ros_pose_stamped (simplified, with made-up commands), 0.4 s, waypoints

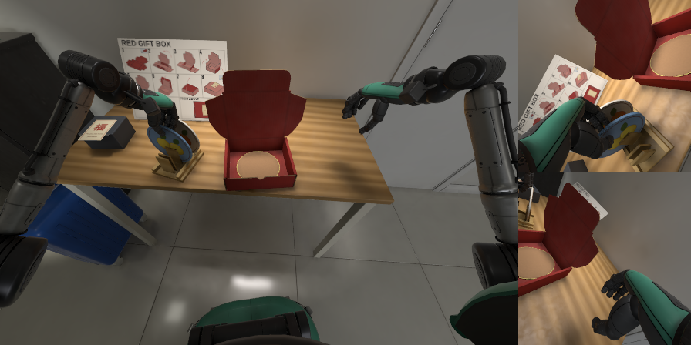R 545 -331 955, 16 7 -99, 92 35 17, 47, tips 15 16 124, 21 78 125, 4 77 125, -12 78 121, -28 80 109. L 613 200 914, 9 20 -98, -83 56 3, 11, tips 15 -33 124, 21 -63 125, 4 -55 126, -12 -53 122, -27 -55 109. Base. Camera 158 -11 1245, 63 -9 -77, -12 -99 2
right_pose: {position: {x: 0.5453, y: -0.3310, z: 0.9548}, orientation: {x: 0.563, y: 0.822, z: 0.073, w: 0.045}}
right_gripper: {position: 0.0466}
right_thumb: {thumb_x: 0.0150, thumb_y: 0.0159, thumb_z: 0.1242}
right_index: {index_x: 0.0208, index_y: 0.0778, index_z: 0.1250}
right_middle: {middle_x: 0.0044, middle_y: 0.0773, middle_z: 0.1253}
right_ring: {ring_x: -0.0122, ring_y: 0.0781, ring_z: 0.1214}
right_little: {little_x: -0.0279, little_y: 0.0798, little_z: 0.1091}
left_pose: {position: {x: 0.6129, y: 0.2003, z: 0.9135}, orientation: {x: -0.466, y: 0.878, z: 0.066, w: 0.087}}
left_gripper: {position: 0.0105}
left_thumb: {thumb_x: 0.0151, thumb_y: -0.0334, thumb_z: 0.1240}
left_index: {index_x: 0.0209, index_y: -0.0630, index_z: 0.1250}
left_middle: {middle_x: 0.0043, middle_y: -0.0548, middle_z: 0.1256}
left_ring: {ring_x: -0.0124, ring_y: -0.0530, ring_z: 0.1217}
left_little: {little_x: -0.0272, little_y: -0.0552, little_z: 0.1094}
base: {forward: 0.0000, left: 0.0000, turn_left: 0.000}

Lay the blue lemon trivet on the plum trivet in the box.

right_pose: {position: {x: 0.5451, y: -0.3308, z: 0.9549}, orientation: {x: 0.563, y: 0.822, z: 0.073, w: 0.045}}
right_gripper: {position: 0.0468}
right_thumb: {thumb_x: 0.0150, thumb_y: 0.0157, thumb_z: 0.1242}
right_index: {index_x: 0.0207, index_y: 0.0780, index_z: 0.1251}
right_ring: {ring_x: -0.0122, ring_y: 0.0782, ring_z: 0.1214}
right_little: {little_x: -0.0279, little_y: 0.0799, little_z: 0.1091}
left_pose: {position: {x: 0.6126, y: 0.2006, z: 0.9133}, orientation: {x: -0.466, y: 0.878, z: 0.066, w: 0.087}}
left_gripper: {position: 0.0000}
left_thumb: {thumb_x: 0.0209, thumb_y: -0.0734, thumb_z: 0.1034}
left_index: {index_x: 0.0200, index_y: -0.0413, index_z: 0.1168}
left_middle: {middle_x: 0.0052, middle_y: -0.0432, middle_z: 0.1189}
left_ring: {ring_x: -0.0124, ring_y: -0.0543, ring_z: 0.1217}
left_little: {little_x: -0.0273, little_y: -0.0565, little_z: 0.1094}
base: {forward: 0.0000, left: 0.0001, turn_left: 0.001}
